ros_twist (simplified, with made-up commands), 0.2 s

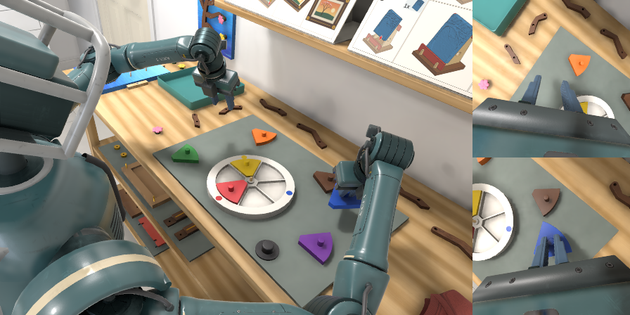R 606 -195 89, 27 38 -88, 81 -58 0, 12. L 552 207 145, 39 17 -90, 39 -92 -1, 40. Base. Camera 29 -480 628, 51 60 -62, 79 -62 5

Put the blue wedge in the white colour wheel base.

right_twist: {linear: {x: -0.057, y: 0.108, z: 0.042}, angular: {x: -0.02, y: 0.03, z: -0.69}}
right_gripper: {position: 0.000}
left_twist: {linear: {x: 0.000, y: 0.000, z: 0.000}, angular: {x: 0.00, y: 0.00, z: 0.00}}
left_gripper: {position: 0.040}
cmd_vel: {linear: {x: 0.000, y: 0.000}, angular: {z: 0.00}}
